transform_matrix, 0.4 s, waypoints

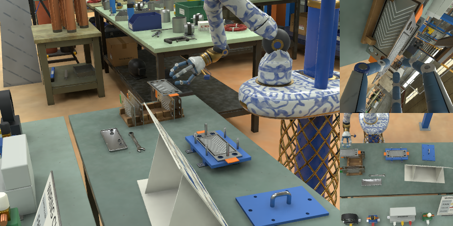R 425 -238 137, 91 1 -41, 41 2 91, 32, tips 0 -25 147, 21 12 147, -20 12 147. Base. Camera 1025 1492 703, -29 -88 -37, -94 33 -5
matrix: -0.012 0.407 0.914 0.425 1.000 0.016 0.006 -0.238 -0.012 0.913 -0.407 0.137; gripper: 0.032; thumb: 0.000 -0.025 0.147; index: 0.021 0.012 0.147; middle: -0.020 0.012 0.147
base: 0.000 0.000 0.000

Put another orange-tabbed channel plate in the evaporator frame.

matrix: -0.014 0.828 0.560 0.461 1.000 0.015 0.003 -0.225 -0.006 0.560 -0.828 0.144; gripper: 0.087; thumb: 0.000 -0.054 0.147; index: 0.047 0.027 0.147; middle: -0.047 0.027 0.147
